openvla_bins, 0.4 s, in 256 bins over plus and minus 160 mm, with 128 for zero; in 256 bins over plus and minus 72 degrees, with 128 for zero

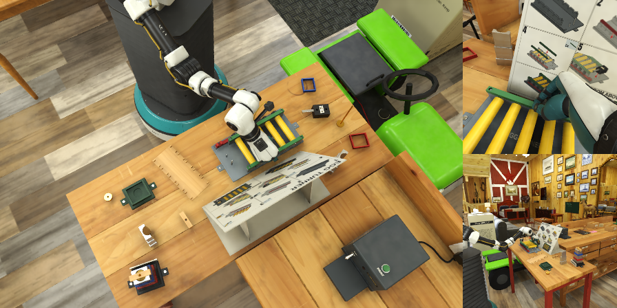R 156 -9 1350, 36 15 92, 50 80 -32, 0, tips 17 41 124, 17 51 125, 6 44 71, -9 40 63, -21 40 57. Base. Camera 1315, 3 -36 -93

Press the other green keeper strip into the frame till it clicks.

127 129 130 128 128 128 1 128 130 127 128 125 127 128 128 124 127 128 126 128 129 125 128 128 128
